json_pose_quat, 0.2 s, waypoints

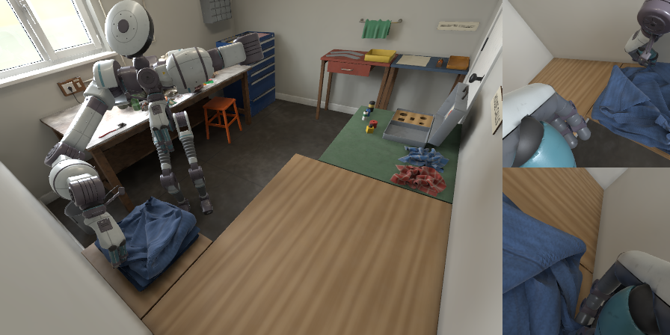R 986 -149 81, 13 -23 -96, 88 48 1, 0, tips 23 50 151, 31 70 154, 6 69 153. L 636 68 280, 0 0 -100, -99 -14 0, 70, tips 21 -13 153, 30 -103 154, 6 -103 154. Base. Camera 1538 239 797, -76 15 -63, 26 96 -8
{"right": {"position": [0.986, -0.149, 0.081], "rotation": [0.115, 0.508, 0.851, -0.065], "gripper": 0.000, "thumb": [0.023, 0.050, 0.151], "index": [0.031, 0.070, 0.154], "middle": [0.006, 0.069, 0.153]}, "left": {"position": [0.636, 0.068, 0.280], "rotation": [0.003, 0.756, -0.655, 0.000], "gripper": 0.070, "thumb": [0.021, -0.013, 0.153], "index": [0.030, -0.103, 0.154], "middle": [0.006, -0.103, 0.154]}, "base": [0.000, 0.000, 0.000]}

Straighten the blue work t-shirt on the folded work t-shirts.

{"right": {"position": [0.994, -0.152, 0.098], "rotation": [0.132, 0.506, 0.849, -0.076], "thumb": [0.025, 0.072, 0.141], "index": [0.029, 0.052, 0.147], "middle": [0.007, 0.060, 0.150]}}
